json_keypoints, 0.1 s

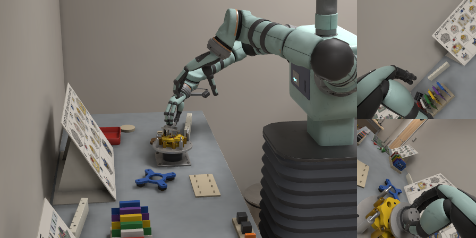R 445 -287 133, 22 32 -92, 54 74 39, 23, tips 13 22 104, 18 57 105, 4 58 105. L 437 239 405, 0 0 -100, -100 0 0, 81, tips 13 10 103, 18 -89 104, 3 -90 105. Base. Camera 646 1688 859, -11 -94 -34, -99 11 0
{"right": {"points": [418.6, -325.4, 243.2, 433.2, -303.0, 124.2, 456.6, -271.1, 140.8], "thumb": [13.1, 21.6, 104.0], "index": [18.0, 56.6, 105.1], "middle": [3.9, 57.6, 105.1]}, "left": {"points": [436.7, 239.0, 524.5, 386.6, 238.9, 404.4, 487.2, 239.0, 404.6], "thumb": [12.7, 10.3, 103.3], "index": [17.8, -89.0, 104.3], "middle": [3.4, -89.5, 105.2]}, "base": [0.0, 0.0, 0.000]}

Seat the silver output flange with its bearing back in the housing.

{"right": {"points": [417.3, -327.5, 248.6, 436.1, -299.5, 132.6, 451.2, -278.8, 143.4], "thumb": [13.9, 33.6, 100.9], "index": [17.5, 48.5, 103.1], "middle": [4.1, 52.2, 103.2]}, "left": {"points": [436.5, 239.1, 524.5, 386.5, 239.0, 404.3, 487.1, 239.1, 404.6]}}
